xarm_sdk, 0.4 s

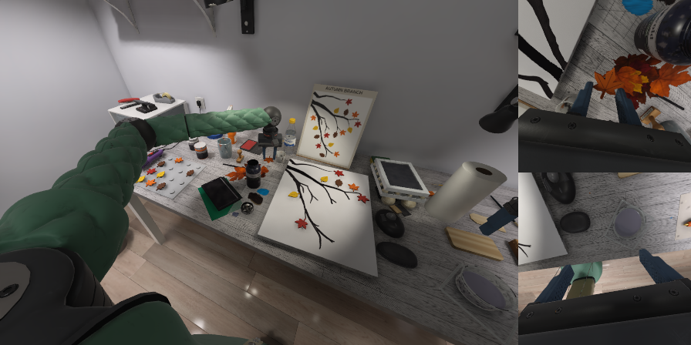R 523 -424 1040, 0 0 -100, 0 -100 0, 110. L 844 243 862, 0 0 -100, -32 95 0, 38. Base. Head 21 41. Camera 140 28 1398, 70 27 -66, 35 -93 0
right.set_servo_cartesian([523.2, -424.3, 1040.1, 179.9, 0.0, -0.2])
right.set_gripper_position(850)
left.set_servo_cartesian([844.4, 242.9, 861.7, 179.8, -0.1, -161.2])
left.set_gripper_position(297)
base.move(0.0, 0.0, 0.0)
head.move(20.8, 40.7)

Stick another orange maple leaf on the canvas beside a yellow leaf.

right.set_servo_cartesian([523.4, -424.2, 1040.0, 179.9, 0.0, -0.2])
left.set_servo_cartesian([830.5, 189.0, 848.8, 180.2, -0.1, -178.5])
left.set_gripper_position(225)
